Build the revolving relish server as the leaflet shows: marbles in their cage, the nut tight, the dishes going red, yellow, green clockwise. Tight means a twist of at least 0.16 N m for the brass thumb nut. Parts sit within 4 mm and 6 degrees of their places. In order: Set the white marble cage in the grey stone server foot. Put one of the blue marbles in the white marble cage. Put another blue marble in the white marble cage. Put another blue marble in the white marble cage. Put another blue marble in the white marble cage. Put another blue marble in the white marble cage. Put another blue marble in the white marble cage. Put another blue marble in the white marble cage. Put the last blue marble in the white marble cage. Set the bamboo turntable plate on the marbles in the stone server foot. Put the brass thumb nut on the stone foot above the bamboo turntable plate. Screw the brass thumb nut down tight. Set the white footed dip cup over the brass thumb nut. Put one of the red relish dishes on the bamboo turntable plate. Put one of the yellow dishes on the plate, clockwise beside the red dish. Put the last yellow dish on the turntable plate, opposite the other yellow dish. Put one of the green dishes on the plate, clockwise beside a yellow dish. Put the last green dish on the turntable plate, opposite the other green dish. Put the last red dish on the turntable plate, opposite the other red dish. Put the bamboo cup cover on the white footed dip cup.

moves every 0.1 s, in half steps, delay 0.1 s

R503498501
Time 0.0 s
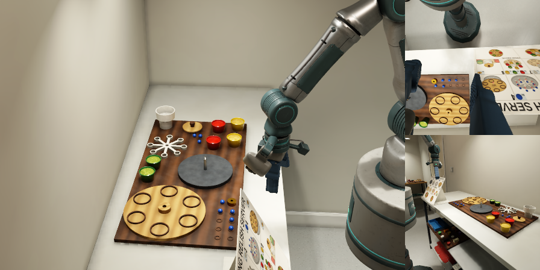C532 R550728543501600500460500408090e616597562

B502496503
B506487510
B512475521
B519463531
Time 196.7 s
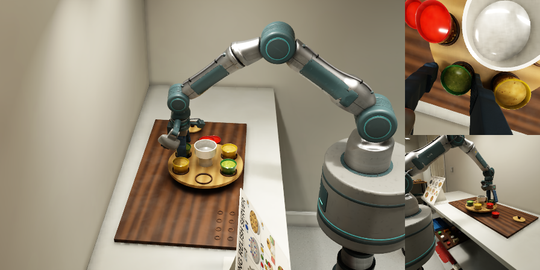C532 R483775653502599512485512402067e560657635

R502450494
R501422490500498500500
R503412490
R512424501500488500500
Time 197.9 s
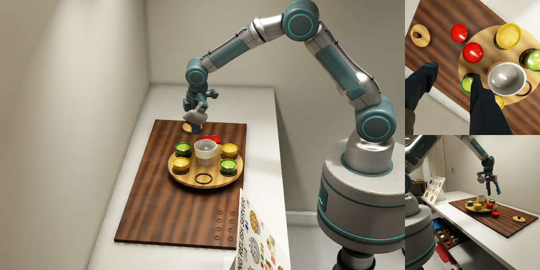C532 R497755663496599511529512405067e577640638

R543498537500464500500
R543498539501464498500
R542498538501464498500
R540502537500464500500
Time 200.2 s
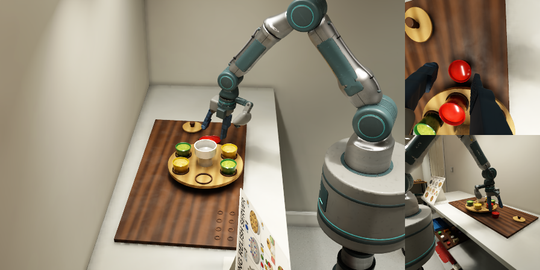C532 R520774685490599506585512448067e584639653

hold
R500518500
R496540502
R494550501
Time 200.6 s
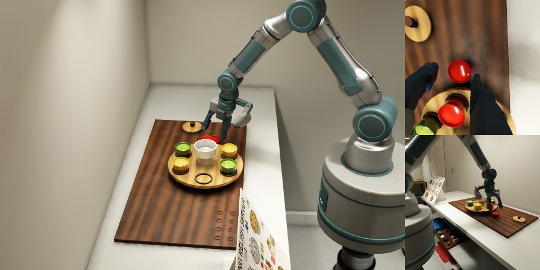C532 R520777685490599505585512448067e583640653

R496542500
R500530500
R500520500
hold
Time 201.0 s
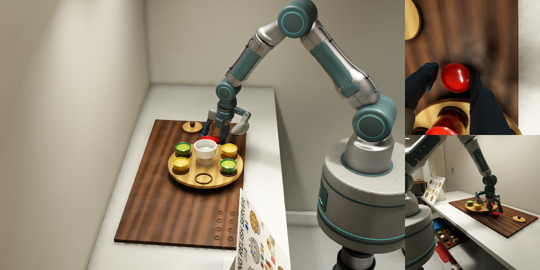C532 R519785685490599506585512448067e577645656

hold
hold
hold
R500498500500498500460
R498498501500498500460
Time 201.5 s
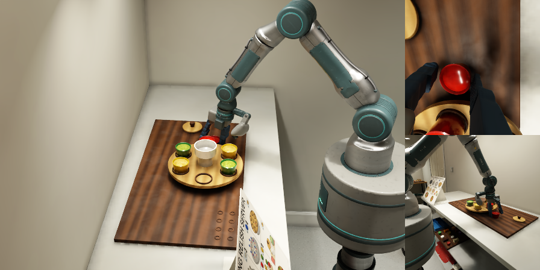C532 R519786685490599506585512448067e577646656

R498498501500500500460
hold
R503498496500500500460
R503498496500500500490
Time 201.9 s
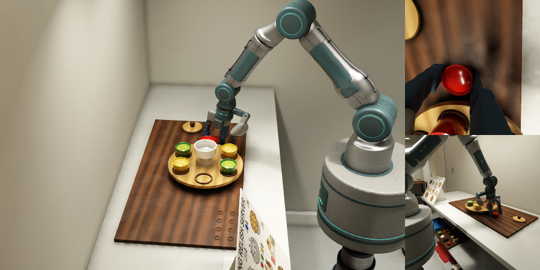C532 R518786686490599505585512449056e576646657

R503498496500500500490
R502498499500500500490
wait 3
R501472497
R501444497
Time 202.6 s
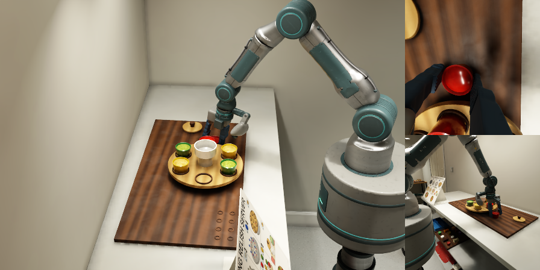C532 R518786686490599505585512449056e576646657

R501412497
R501396493500498500500
R497390477500494500500
R495396455500488500500
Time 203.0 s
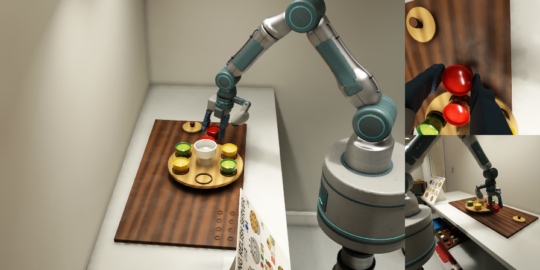C532 R518771685489599505585512449056e584638653

R492416428500480500500
R489436408500472500500
R487458393500468500500
R486474386500468500500
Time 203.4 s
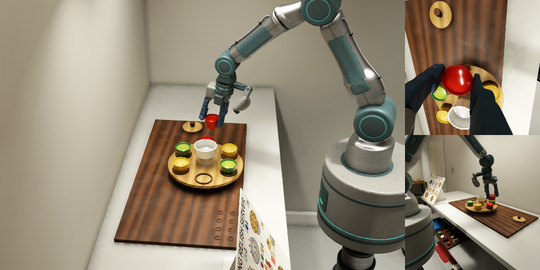C532 R516754672489599504591512461056e593630643

R486488383499466498500
R487494384498466500500
R485498383498466500500
R486500383498466500500
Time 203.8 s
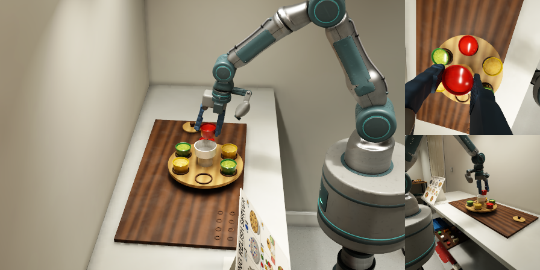C532 R513751650489599502598511484056e594628634

R485510386498466500500
R488524398498470500500
R493552431498480500500
R496574465498490502500
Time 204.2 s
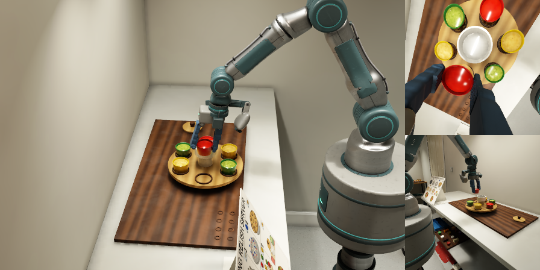C532 R510753627489599499599511506056e591629626

R500582490498496502500
R502570498
R504546501
R504522501
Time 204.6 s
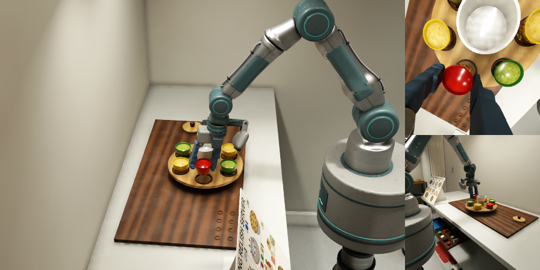C532 R509768622489599498599511511056e582635624

R502506500
R502500500
hold
hold
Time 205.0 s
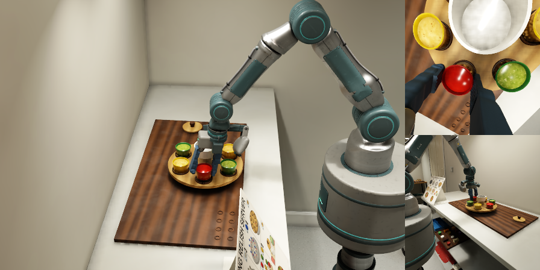C532 R509772622489599498599512511056e580636624

hold
hold
R502498502
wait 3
R504506503
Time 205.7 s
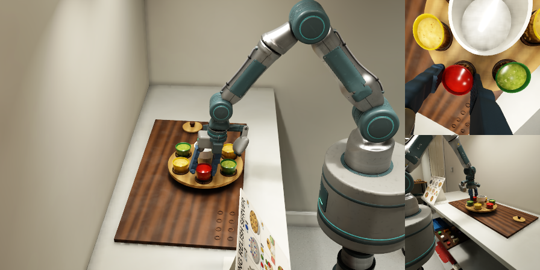C532 R509772623489599498599512511056e580637624

R504514503498500500500
R502516500
R500508500
R502502500500500502500
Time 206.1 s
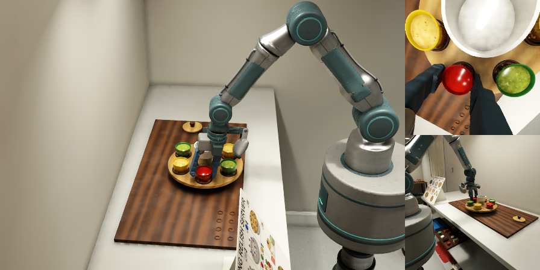C532 R509775623489599497599511511056e578638625

hold
hold
hold
R504498501500500500511
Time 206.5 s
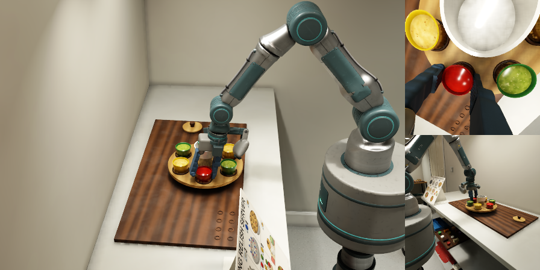C532 R509775623488599497599512511056e578638625

R508498501
hold
R504496501
hold
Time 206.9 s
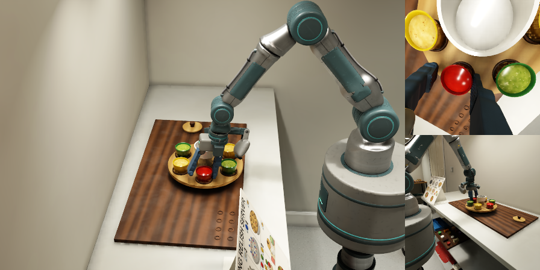C532 R510775623488599497599512511067e579638625

hold
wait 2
R504474501
R508448501
R511420508500502500500
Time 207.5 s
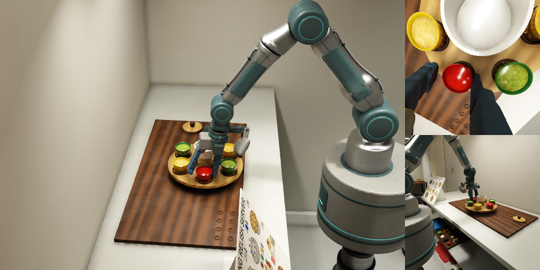C532 R510772623488599497599512511067e580637625

R510408520500506498500
R501416549500518498500
R493438576501530496500
R486464593499536496500
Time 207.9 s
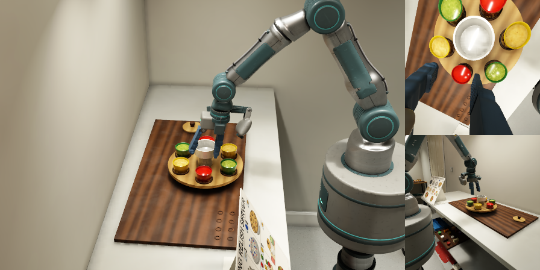C532 R511755630489599498599511503067e590630627

R482482597500536496500
R483494598500536496500
R484496598502538496500
R482498598501538496500
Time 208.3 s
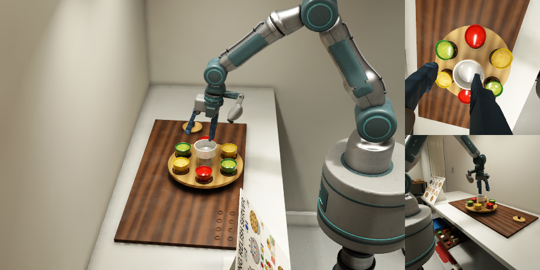C532 R507752649492600500597508477067e589631634

R481498597502538498500
R481498596499538498500
R483498596499538498500
R483498596501536497500
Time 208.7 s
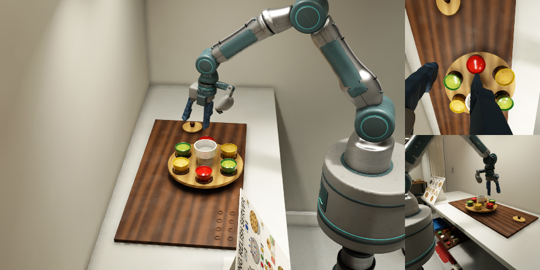C532 R503752669495600501587505451067e584636643

R483498597501536497500
R481500596499538498500
R482502596499538498500
R482508595500536497500
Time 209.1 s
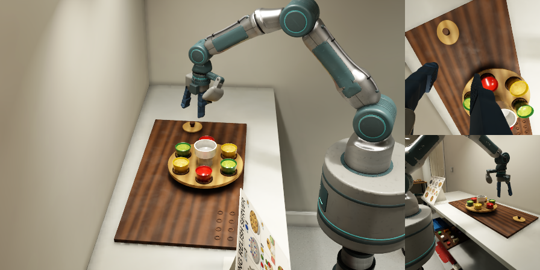C532 R499752689497600500571502430067e578643652

R482514595500536497500
R481528592498536499500
R483542590498536499500
R486560577500530500500
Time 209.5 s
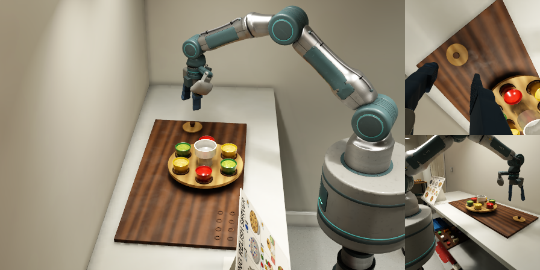C532 R495757709500600499551499414067e572654664

R490572560500524500500
R494570535502514501500
R498556514502508501500
R499532502
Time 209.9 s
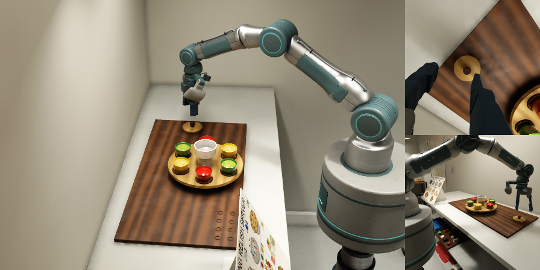C532 R492771721501600498538498407067e566669673

R501514498
R503504499
hold
hold
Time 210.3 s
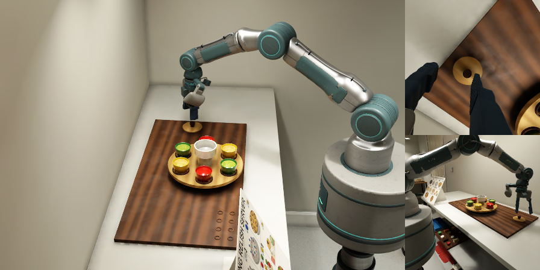C532 R492775721500600499537499407067e565671674

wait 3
R501496496
R502496494
R502496494
hold
hold
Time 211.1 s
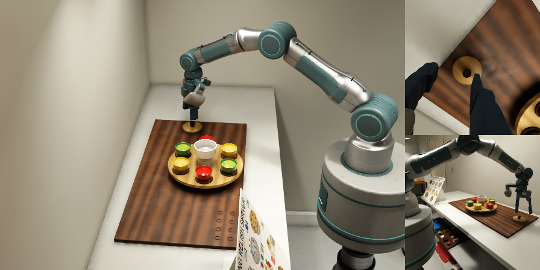C532 R492775720500600499537499407067e565671674

R501516498500500500463
R501534498
R503544497
R503534497
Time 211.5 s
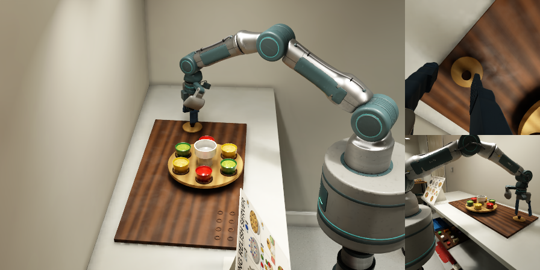C532 R492779721500600499537499407061e564673674

R503526497
R501516498
hold
R503500499
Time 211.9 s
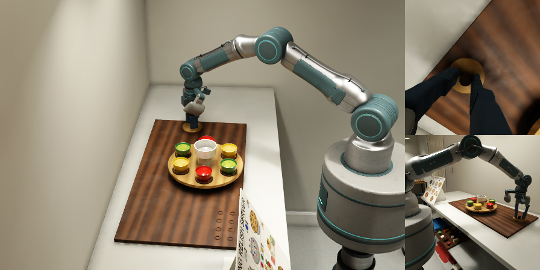C532 R492785720500600499537499407030e563676675

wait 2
R501498498499500502470
R500498500
R501496503500500500500
R502496501
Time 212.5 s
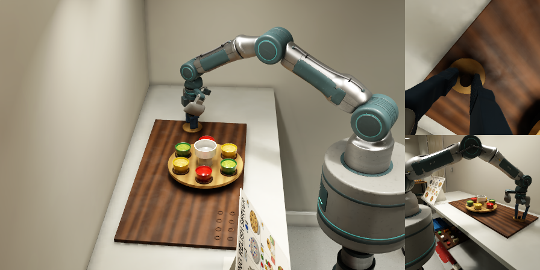C532 R492785721500600498537499407026e563676675

hold
hold
hold
hold
R502472494
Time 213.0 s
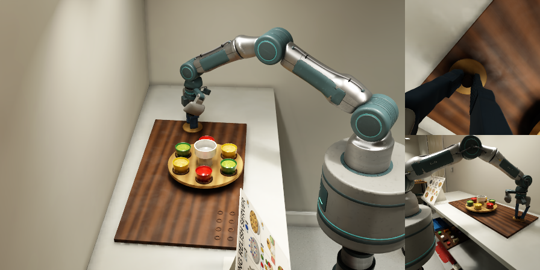C532 R492785721500600499537499407020e563677676

R503448486
R507424466
R511418444
R513420423
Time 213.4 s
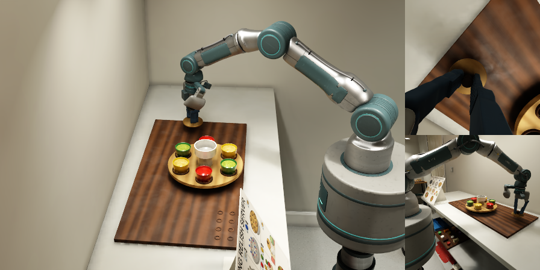C532 R493775717500600499537499407020e565670673

R516432410
R518448400
R520456396
R520462392
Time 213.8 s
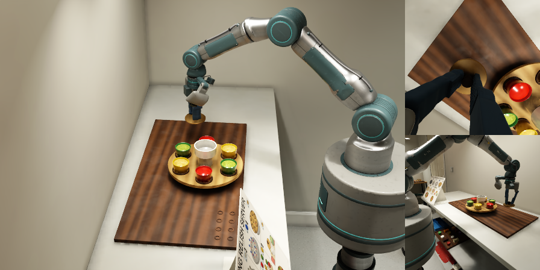C532 R496762699500600499537499407020e571655662

R520464392
R520466390
R520466392
R520466392
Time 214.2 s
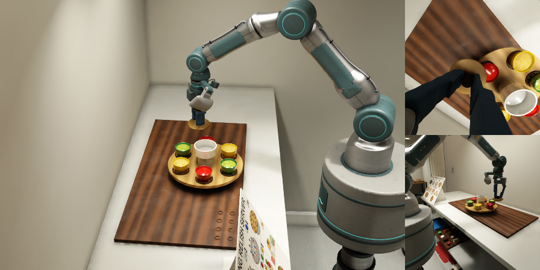C532 R500756677500600499537499407020e576644650

R520468392
R520470392
R520474396
R516492412
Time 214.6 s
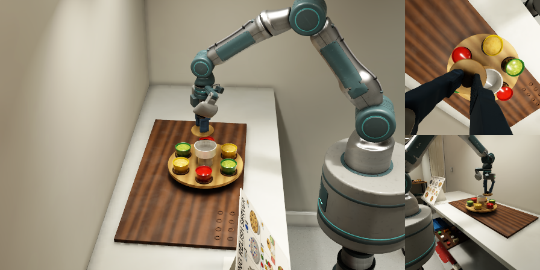C532 R503750655500600499537499407020e582636639

R511510434
R509518462
R505514487
R503508499
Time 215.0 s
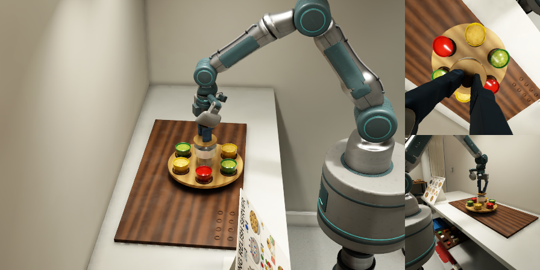C532 R505752643501600499537499407020e584634633

hold
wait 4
R502498501
R503498503
hold
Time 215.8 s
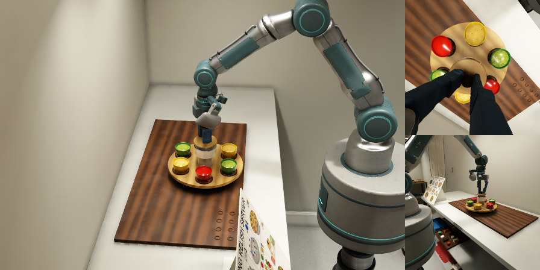C532 R505753643501600499537499407020e583635633

hold
hold
R501508496498500499500
R501518496496500499500
R503520499
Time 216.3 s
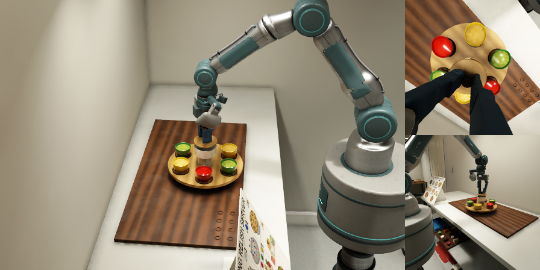C532 R505753644501600498537498407020e583635633

R502512501
hold
hold
hold
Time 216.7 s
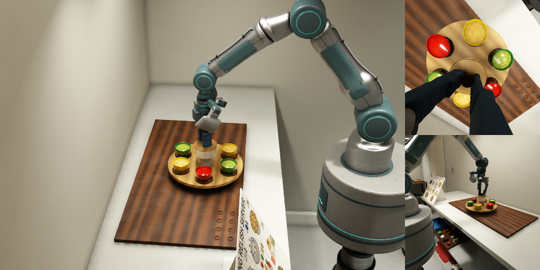C532 R505757644501600497537497407020e581636634

hold
R503498497500500500540
R504496495
hold
hold
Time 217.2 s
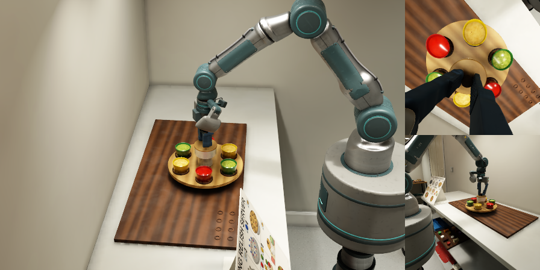C532 R506757643501600497537497407026e581636634

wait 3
R503498499
hold
hold
R507478498500500500530
R515456499
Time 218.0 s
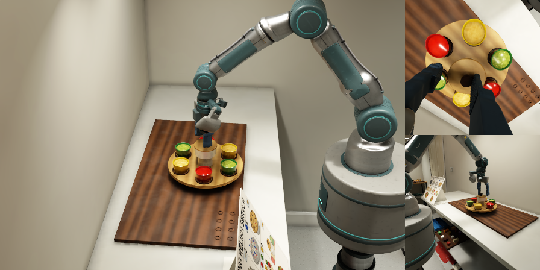C532 R506757643501600497537497407060e581636634

R536440496
R558438494
R574442492
R580450492
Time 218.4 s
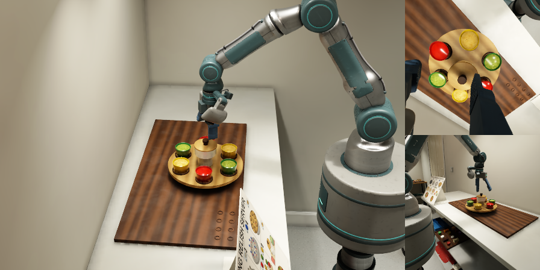C532 R512747642501600497537497407090e591630632

R571462493
R555474496
R534486496
R518492498
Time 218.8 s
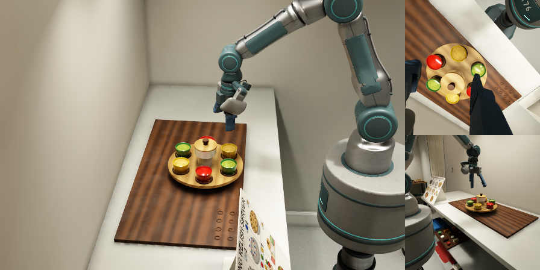C532 R526739641501600497537497407090e605623631

R507496498
hold
hold
hold
